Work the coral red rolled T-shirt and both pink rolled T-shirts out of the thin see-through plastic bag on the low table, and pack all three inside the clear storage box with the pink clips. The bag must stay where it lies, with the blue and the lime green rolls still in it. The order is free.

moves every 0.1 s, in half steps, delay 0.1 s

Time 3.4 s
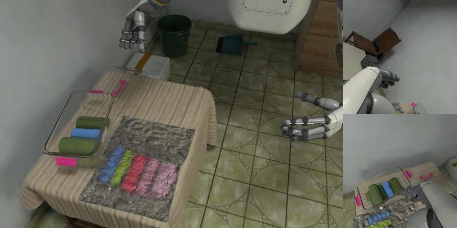C546 R472618431476579443443536574096t515488623i521606624m504606625r487607622l472604602e464558492 L575630379413515546547502588096t515512623i521394624m504394625r487393622l472396602e640636443

hold
R500502500 L500502500
R500510500e500510500 L500510500e500510500
R500520500e500520500 L500520500e500520500
R500530500e500532500 L500530500e500532500
R500536500e500538500 L500536500e500538500
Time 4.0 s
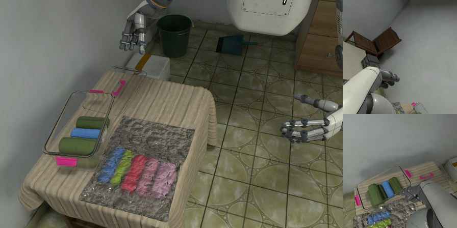C546 R472620431476579443443536574096t515488623i521606624m504606625r487607622l472604602e464560491 L575632379413515546547502588096t515512623i521394624m504394625r487393622l472396602e640638443

R500544500e500542500 L500544500e500542500
R500552500e499542496 L500552500e498544502
R500552500e499542496 L500552500e498544502
R500546500e500542500 L500546500e500542500
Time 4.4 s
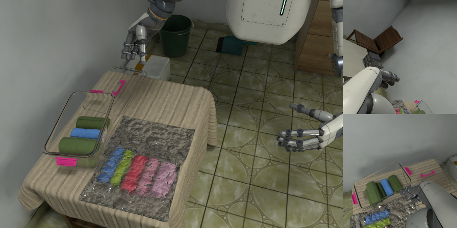C546 R472630431476579443443536574096t515488623i521606624m504606625r487607622l472604602e464568491 L575642379413515546547503588096t515512623i521394624m504394625r487393622l472396602e639647444

R500540500e500542500 L500540500e500540500
R500540500e500540500 L500542500e500540500
R500538500e500540500 L500538500e500540500
R500540500e500540500 L500540500e500540500
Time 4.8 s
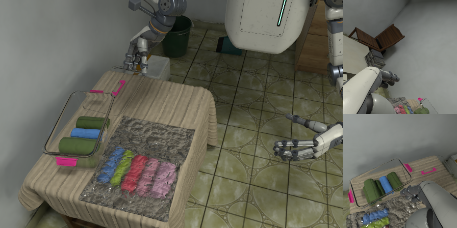C546 R472640431476579443443536574096t515488623i521606624m504606625r487607622l472604602e464577491 L575652379413515546547502588096t515512623i521394624m504394625r487393622l472396602e639656444

R500540500e500540500 L500540500e500540500
R500538500e500540500 L500538500e500540500
R500540500e500540500 L500540500e500542500
R500542500e500542500 L500540500e500542500
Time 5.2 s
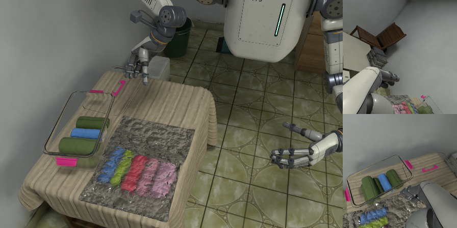C546 R472648431476579443443536574096t515488623i521606624m504606625r487607622l472604602e464586491 L575660379413515546547502588096t515512623i521394624m504394625r487393622l472396602e639664444

R500542500e500540500 L500542500e500540500
R500540500e500540500 L500540500e500540500
R500540500e500540500 L500540500e500540500
R500540500e500540500 L500540500e500540500
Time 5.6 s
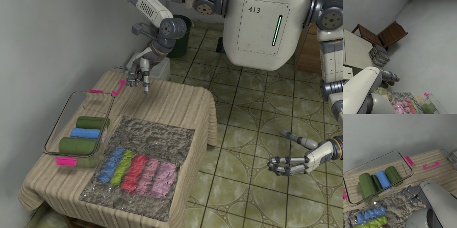C546 R472657431476579443443536574096t515488623i521606624m504606625r487607622l472604602e464595491 L575669379413515546547502588096t515512623i521394624m504394625r487393622l472396602e639673444

R500538500e500540502 L500538500e500540500
R500540500e500542500 L500540500e500542500
R500542500e500542500 L500542500e500542500
R500540500e500542500 L500540500e502540500
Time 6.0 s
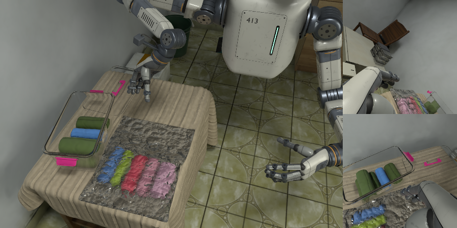C546 R472667431476579443443536574096t515488623i521606624m504606625r487607622l472604602e464606491 L575679379413515546547502588096t515512623i521394624m504394625r487393622l472396602e639684444

R500538500e500540502 L500540500e502540500
R500540500e500542500 L500540500e500542500
R500538500e500542502 L500538500e500542500
R500530500e501542504 L500530500e502540498
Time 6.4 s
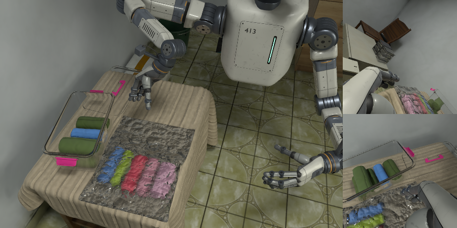C546 R472674431476579443443536574096t515488623i521606624m504606625r487607622l472604602e464613491 L575687379413515546547502588096t515512623i521394624m504394625r487393622l472396602e639691444

R500520500e501530504 L500520500e502530498
R500510500e500514502 L500510500e502514500
hold
L500502500
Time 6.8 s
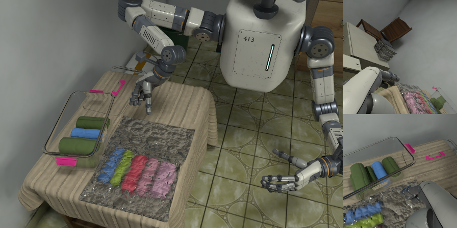C546 R472679431476579443443536574096t515488623i521606624m504606625r487607622l472604602e464619492 L575691379413515546547502588096t515512623i521394624m504394625r487393622l472396602e640697443

hold
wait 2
Li499500500m500508500r500503501
Li497500500m500530494r500525500l501510505
Li495500500m501553474r501555484l504540505
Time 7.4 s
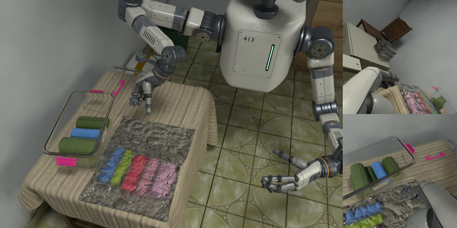C546 R472679431476579443443536574096t515488623i521606624m504606625r487607622l472604602e464619492 L575691379413515546547502588096t515512623i520394624m504399625r487396622l472396602e640697443

Li495500500m502550454r502558458l507562483
Lm502529458r502536446l506551456
Lr501512463l503523457
Ll500502475
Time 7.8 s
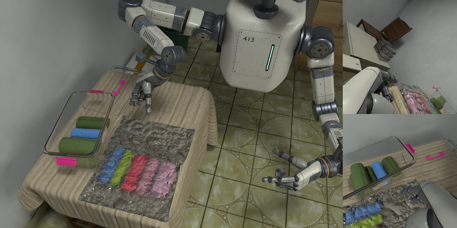C546 R472679431476579443443536574096t515488623i521606624m504606625r487607622l472604602e464619492 L575691379413515546547502588072t515512623i515395624m506456579r489460574l479462575e640697443

Lm500500498r500500497l500499494
Ll501500498
Ll501500498
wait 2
Rt505503501i500503499 Ll500499499
Rt534524502i501513494m500508499r500503499
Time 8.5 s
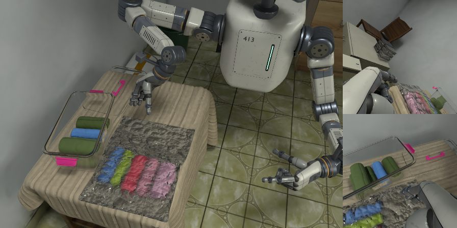C546 R472679431476579443443536574096t515488623i521606624m504606625r487607622l472604602e464619492 L575691379413515546547502588072t515512623i515395624m506456575r490460567l479462560e640697443

Rt557554489i503522488m500522494r499512496l498504497
Rt552579468i505531477m500535486r497525488l494507495
Rt514587454m500531484r496527484l491513489
Rt485565462m501521486r497519487l491515486
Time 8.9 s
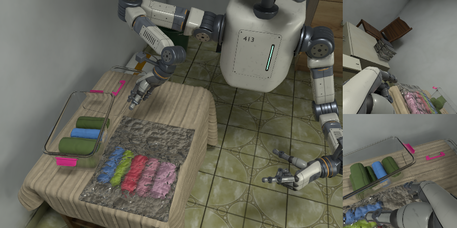C546 R472679431476579443443536574076t573538613i524627613m504629619r486620617l470606601e464619492 L575691379413515546547502588072t515512623i515395624m506456575r490460567l479461560e640697443

Rm501512489r498510491l494511489
Rt485511495i501505495r499507492
Rt493504499r499506494l498504496
Rt497502499l498505494
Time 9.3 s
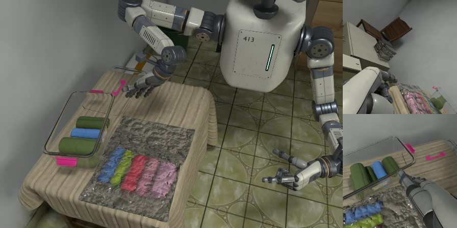C546 R472679431476579443443536574029t559602575i526639603m505652603r483641602l462618591e464619492 L575691379413515546547502588072t515512623i515395624m506456575r490460567l479461560e640697443

Ri500503496
Ri500504495
hold
Rt501499500i500502497
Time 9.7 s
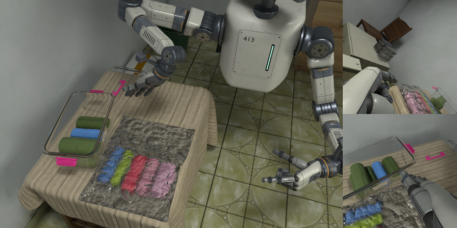C546 R472679431476579443443536574029t556604574i526642599m505653602r482645598l460621588e464619492 L575691379413515546547502588072t515512623i515395624m506456575r490460567l479461560e640697443

Ri501502497
Rt499500500
Rt499500500i500502498
Ri500502498
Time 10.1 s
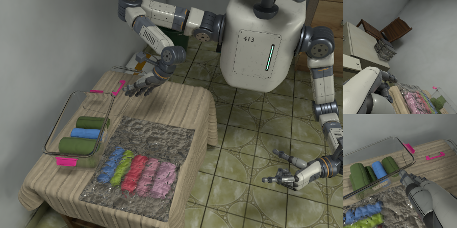C546 R472679431476579443443536574030t556604574i527643598m505653602r482645598l460621588e464619492 L575691379413515546547502588072t515512623i515395624m506456575r490460567l479461560e640697443

Ri500502497
hold
hold
hold
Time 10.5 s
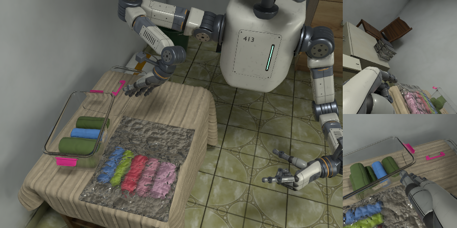C546 R472679431476579443443536574030t555604574i527643598m505653602r482645598l460621588e464619492 L575691379413515546547502588072t515512623i515395624m506456575r490460567l479461560e640697443

Ri500502498
hold
Ri500502497l501500500
Ri500501499l501500500
Ri500499501
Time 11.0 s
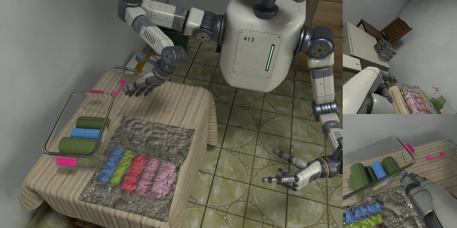C546 R472679431476579443443536574031t555604574i527645596m505653602r482645598l461621588e464619492 L575691379413515546547502588072t515512623i515395624m506456575r490460567l479461560e640697443

Rl499500500
Ri500499501l499503496
Ri500499500l499503496
hold
hold
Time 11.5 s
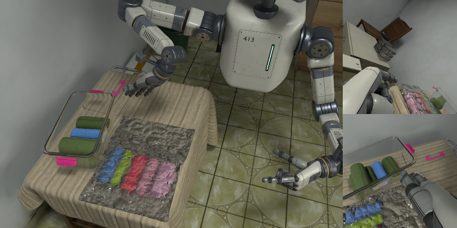C546 R472679431476579443443536574030t555604574i527643597m505653602r482645598l461620588e464619492 L575691379413515546547502588072t515512623i515395624m506456575r490460567l479461560e640697443

hold
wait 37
Rl500499500
hold
hold
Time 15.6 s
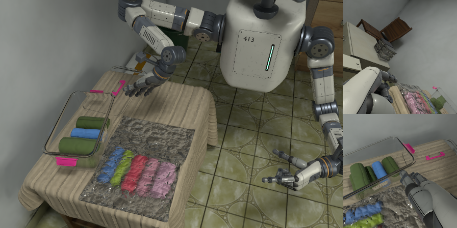C546 R472679431476579443443536574030t555604574i527643597m505653602r482645598l461620589e464619492 L575691379413515546547502588072t515512623i515395624m506456575r490460567l479461560e640697443

Rl499504495
hold
hold
hold
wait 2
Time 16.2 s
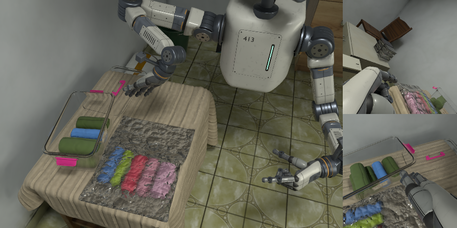C546 R472679431476579443443536574030t555604574i527643597m505653602r482645598l461621588e464619492 L575691379413515546547502588072t515512623i515395624m506456575r490460567l479461560e640697443

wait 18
Rl500499500
hold
hold
Rl499504495
hold
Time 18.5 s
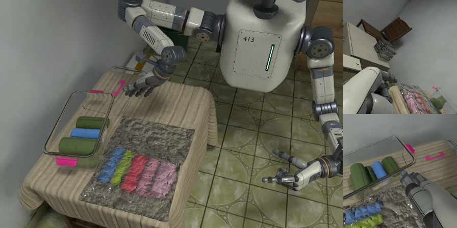C546 R472679431476579443443536574030t555604574i527643597m505653602r482645598l461618591e464619492 L575691379413515546547502588072t515512623i515395624m506456575r490460567l479461560e640697443

hold
hold
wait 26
Rl500499500
hold
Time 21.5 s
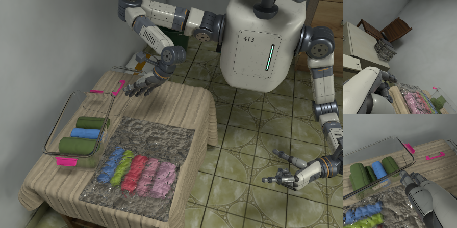C546 R472679431476579443443536574030t555604574i527643597m505653602r482645598l461621588e464619492 L575691379413515546547502588072t515512623i515395624m506456575r490460567l479461560e640697443

hold
Rl499504495
hold
hold
hold
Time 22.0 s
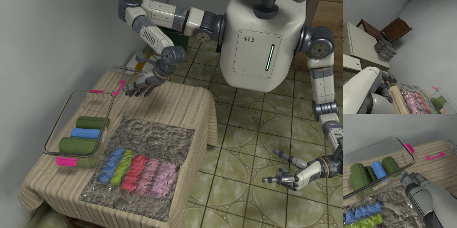C546 R472679431476579443443536574030t555604574i527643597m505653602r482645598l461620589e464619492 L575691379413515546547502588072t515512623i515395624m506456575r490460567l479461560e640697443

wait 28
Rl500499500
hold
hold
Rl499504495
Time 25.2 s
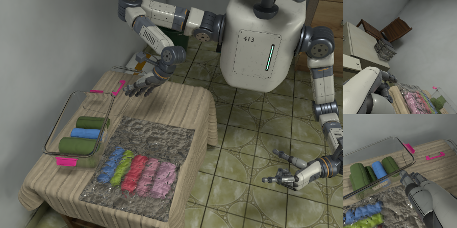C546 R472679431476579443443536574030t555604574i527643597m505653602r482645598l461619590e464619492 L575691379413515546547502588072t515512623i515395624m506456575r490460567l479461560e640697443

hold
hold
hold
hold
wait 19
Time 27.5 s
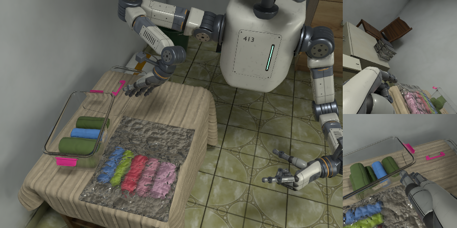C546 R472679431476579443443536574030t555604574i527643597m505653602r482645598l460621588e464619492 L575691379413515546547502588072t515512623i515395624m506456575r490460567l479461560e640697443

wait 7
Rl500499500
hold
hold
Rl499504495
hold
hold
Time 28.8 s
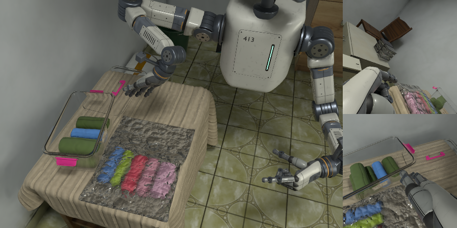C546 R472679431476579443443536574030t555604574i527643597m505653602r482645598l461619590e464619492 L575691379413515546547502588072t515512623i515395624m506456575r490460567l479461560e640697443

hold
hold
R502502502501502496500 L496500503496502501500t500499500
R505504503505506489500 L491502507492504501500i500501500
R505506507508512483500 L486504512486508504500
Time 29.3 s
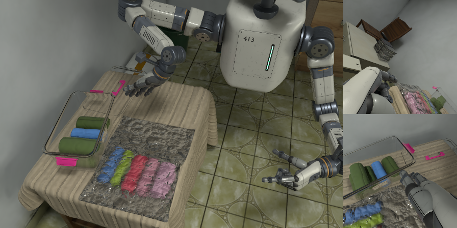C546 R473679431477579444444536574030t555604574i527643597m505653602r482645598l460620588e464619492 L575691379413515547548504588071t515512623i515395624m506456575r490460567l479461560e640697443

R508508511509516477500 L480506515482510504500t500499501i500501501
R510508513510518472500 L476506517478512505500
R510510513510518470500 L474504520476512505500i500501501
R512510513512518470500 L474506520476512505500
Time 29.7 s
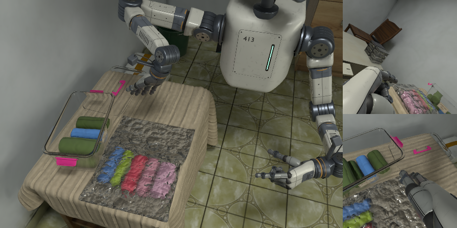C546 R475681433484586451458539582030t555604574i527643597m505653602r482645598l460620588e464620493 L571693383416519551553516583070t515511623i515396624m506456575r490460567l479461560e637698443

R514508514512518470500 L476506519478514505500t500499501i500502501
R516508514512520470500 L476506519476514505500
R518508514512520470500 L474506520476512505500
R520508515512518470500 L474506520476512505500t500498501
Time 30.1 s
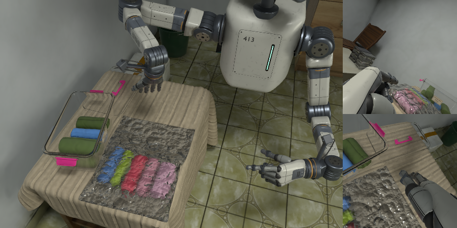C546 R478683437498592460480538590030t555604574i527643597m505653602r482645598l460621588e464622493 L566694387420525555560532573068t515510624i515398625m506456575r490460567l479461560e633699442

R520508515510518470500 L474506520476514505500t500498501i500502501
R518508516510520472500 L474504520478514505500i500501500
R518508514512520472500 L474504520476512505500
R520510513512520470500 L474506520476512505500t500494501i500505501m500500499r500500499l500500499e493498493
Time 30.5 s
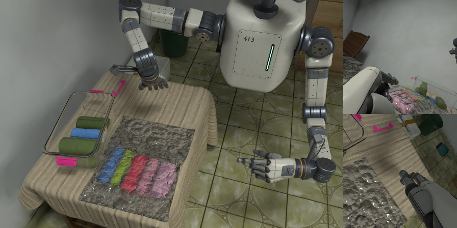C546 R483685440513594467501533594030t555604574i527643597m505653602r482645598l460621588e464625495 L561696391425531558565546560064t515507625i515400626m506456575r490460567l479461560e629699441

R520510513512520470500 L476506519476514505500t500499500i500498499l501500500e502496488
R520508513512520470500 L476506519476514505500t500492502i500504501m500500499l500500499e498496488
R518508514512520472500 L474506520478512505500t500502499i500494498m500500501l500500501
R518508512512520472500 L475504522478512505500t500493501i500502500m500500499l500500499
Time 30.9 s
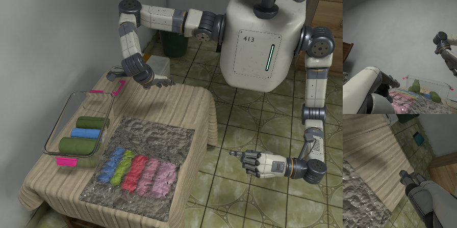C546 R488687443529592473522521595030t555604574i527643597m505653602r482645598l460621588e463628496 L555697396429539558568558545057t515504625i515407627m506456574r490460566l479461559e628699438

R520510511512520470500 L477506521476512505500t500503498i500495498m500500501l501500500e492498489
R520510511512520470500 L474506520476514505500t500494501i500502500m500500499e496498486
R518508512512520472500 L474506520476514505500t500504499i500492498m500500501e496496486
R518508512512522472500 L477504521477512507500t500496500i500496499m500500499e494496489
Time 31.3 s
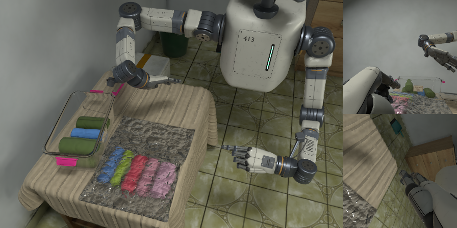C546 R492689446545586475539506592030t555604574i527643597m505653602r482645598l460621588e463632497 L550699400433546558569567527053t515501625i515410628m506456574r490460566l479461559e626698436

R518508512512522472500 L477506521477512507500t500486501i500506501m500500497r500500497l500500498e496496488
R518508512510520472500 L474506520478512505500t500503499i500494498m500500501r500500501l500500501e494498487
R518508512510520472500 L474504520478512505500t500506499m500500502r500500501e494496485
R517508510512522472500 L475504522476512505500m500500502e492496487
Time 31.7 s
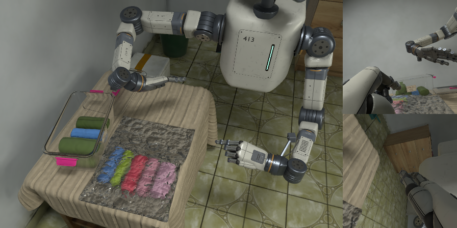C546 R497690449558577474553488584030t555604574i527643597m505653602r482645598l460621588e464638500 L545700404436553555568573509044t515493626i516413628m506457572r490460564l479461558e625698433

R517506510513522474500 L477506521476512505500e494494485
R517506510513524474500l500499500 L477506521476514505500e492494485
R518504512513524474500 L476506519476514505500i500494498e492494485
R518504512513524474500 L474504520476512505500t500490501i500502500m500500498r500500499l500500499e490496487
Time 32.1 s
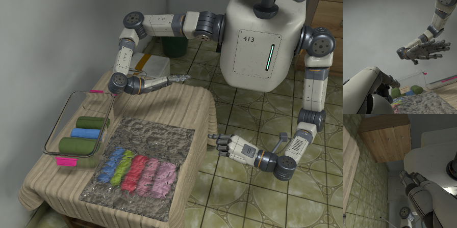C546 R501691451568567470562469572030t555604574i527643597m505653602r482645598l460620588e466645505 L540702409439560552565575489055t515502625i516407627m506456574r490460566l479461560e623697430

R518504512513524474500l499504495 L475504522476512505500t500498500i500495498m500500499r501500500e492494487
R516504512511524476500 L477506521476512505500i500495498m500500501e490494487
R514504512511524476500 L477508521478512505500m500500501l501500500e492492485
R514504514513526478500 L475506522478512505500e495490478
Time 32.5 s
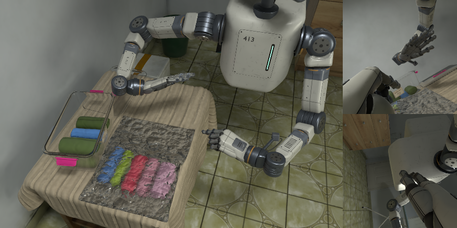C546 R505692453574557463566451557030t555604574i527643597m505653602r482645598l460620589e471653512 L534703413441566546560574470051t515498625i516408627m506457574r491460566l478461559e621695427

R514504512513526478500 L477506521476512505500t500499500i500500498r499500500e495490476
R514502514513528478500 L477504521477514507500t500493501i500499500m500500499r499500499e490492483
R514502514513528480500 L477504521477514507500t500499500i500495498m500500501r499500500
R516502514514528482500 L475506522476512505500i499499498m500500501
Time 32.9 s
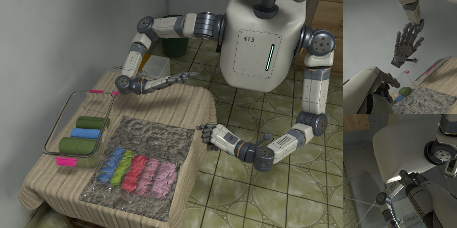C546 R508692456574548453566435538030t555604574i527643597m505653602r482645598l460620588e478657520 L529705418443571540553570452051t515498625i516407627m506456574r490460566l479461559e620693423

R516500512514528482500e555524545 L475506522476512505500t500502499i500505499
R516502514514530482500e571538547 L477506521476512505500t500494500i500503500m500500499r500500499
R514504516514530484500e581538545 L477506521476512505500t500499500i500499500r501500500
R511510521514530486500e580526541 L475506522476512505500t500495500i500505500
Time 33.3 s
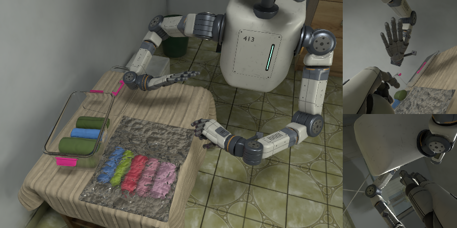C546 R511692459568544441561422513030t555604574i527643597m505653602r482645598l460620588e494664533 L523707423443576531544560433048t516495625i515408626m506456574r490460566l479461559e614693422

R510518527514530488500e582516537 L477506521478514505500t500486500i501517500m500500497r500499498l500500498
R509524533516532488500e589516532 L477506521478514505500t500501499i500501499m500500501r499500500l500500501
R507526535517532490500e594516525 L477506523476512505500t500500499i500499500m500500501l500500501
R503528536515532492500e589512518 L477506523476512505500t499508500i499493499
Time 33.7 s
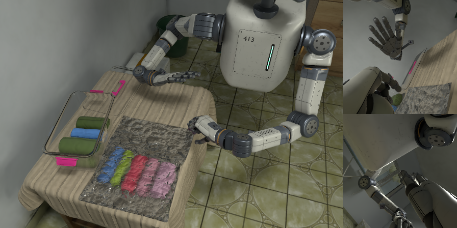C546 R513696463558545432555417493030t555604574i527643597m505653602r482645598l460621588e508667539 L519708427443578525536551422035t515487625i516418626m506457573r490460565l479461558e611692421

R501528536515532494500e583506513 L477506521476512505500t500503500i500499499r500500501
R499530538518532496500e578500509 L475506522476514505500
R498532541520530497500l500502497e564490509 L475506522477514507500t500499500
R495534539520530497500 L477508521478512505500t499500500
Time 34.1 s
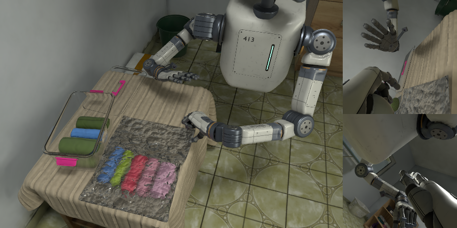C546 R512702471543551425546417470030t555604574i527643597m505653602r482645598l460621588e527668542 L513709431442580516526537411044t515494624i515413625m506457574r490460566l479461560e606690421

R493534537520532497500 L477506521478512505500t500499500i500501500
R495532535520532499500e551484503 L477506521476512505500
R494530533522530501500e558494494 L477506523476512505500i499502500e481488493
R496528529522528501500e561498488 L477506523476512505500t500499500i500501500e481480482
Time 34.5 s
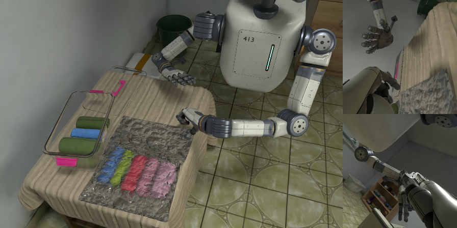C546 R511710479526561426535422448030t555604574i527643597m505653602r482645598l461620588e538664544 L508711435440579508516522404043t515493624i515413625m506457574r490460566l479461560e601689420

R497528525522528501500e558500484 L477508521477514507500i500502500e481478478
R497528523524528501500e556498484 L476510519479512507500t500495500i500506500m500500499r500500499l500500499e481478480
R497520519520522501500e544498486 L480512517482510504500t500499500i500501500m500500501r501500500l500501500e482480484
R497510510510512501500 L487508512m500500501e487486492
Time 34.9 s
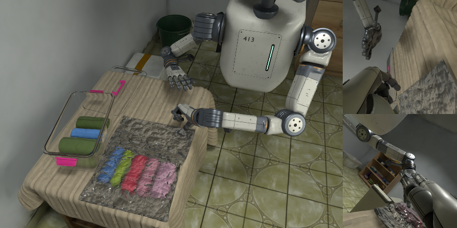C546 R509716486511574433523433429030t555604574i527643597m505653602r482645598l461620588e550664541 L503713440437577501506506400040t515492624i515416625m506456574r490460566l479461560e597685416

hold
L500500500500500500500r499500500
Lr499500500l500499500
L500502500i500502500
L495506505t500494500i500507500m500500499r500500499l501499499
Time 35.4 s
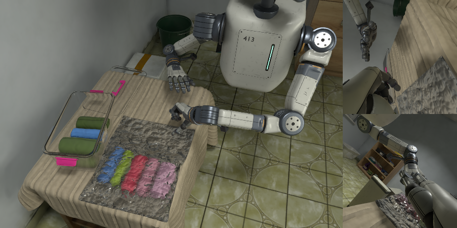C546 R509718487507577436519436425030t555604574i527643597m505653602r482645598l461620588e553664540 L501714441436577499504501400040t515491624i515416625m506457575r490460566l478461560e595683415

L487514510t500499500i500501500r500499500l501500500e490496499
L478526519t500499500e481488495
L471534524498502500500e473484498
L471538524e470486504
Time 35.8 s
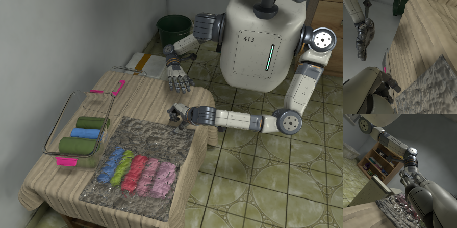C546 R509718487507577436519436425030t555604574i527643597m505653602r482645598l461621588e553664540 L499717443436577499504501400037t515489624i515418625m506456574r490460566l479461559e593682415

L474540520498500502500e473490510
L482538513e482498515
L489532508
L497524505
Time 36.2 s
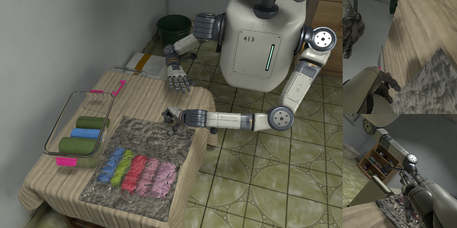C546 R509718487507577436519436425030t555604574i527643597m505653602r482645598l461621588e553664540 L493726447436577498503500400037t515489624i515417625m506456574r490459566l479461560e587680417

L498516502
hold
hold
hold
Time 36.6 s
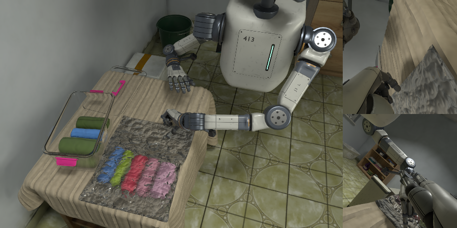C546 R509718487507577436519436425030t555604574i527643597m505653602r482645598l461621588e553664540 L492729448435576498503500400037t515489624i515417625m506456574r490459566l479461560e586681419

L502502500
hold
L500504500
L500508500
L500510500
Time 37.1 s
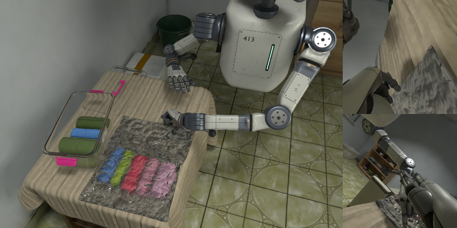C546 R509718487507577436519436425030t555604574i527643597m505653602r482645598l461621588e553664540 L492730448436576498503500400037t515489624i515417625m506456574r490459566l479461560e586681419

L500510500500502500500
L500510500
Rl500499500 L500512500
L500512500
